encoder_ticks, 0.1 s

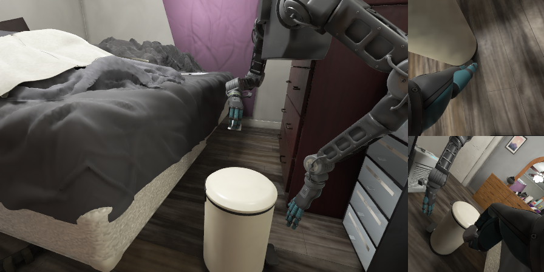R joints -8 42 -55 131 42 -43 -39, 180 19 491, 8 27 -96, -3 96 27, 19, tips 15 27 125, 21 60 126, 4 63 126, -12 54 122. L joints -53 34 -35 93 -20 -36 71, -119 249 219, -59 -5 -81, -80 -13 59, 30, tips 56 -103 74, 27 -143 97, 5 -154 102, -17 -142 101. Torso joints 140. Base. Camera 291 894 763, 4 -94 -35, -100 -5 2
1960,2527,1419,3541,2522,1553,1599,19,15,27,125,21,60,126,4,63,126,-12,54,122,1449,2440,1654,3102,1822,1638,2851,30,56,-103,74,27,-143,97,5,-154,102,-17,-142,101,140,0,0,2048

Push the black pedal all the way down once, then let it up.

1960,2528,1421,3548,2520,1548,1603,4,15,33,124,20,58,126,4,60,125,-12,54,122,1443,2444,1655,3113,1822,1634,2851,30,56,-104,74,27,-143,97,5,-153,102,-18,-146,97,115,0,0,2048
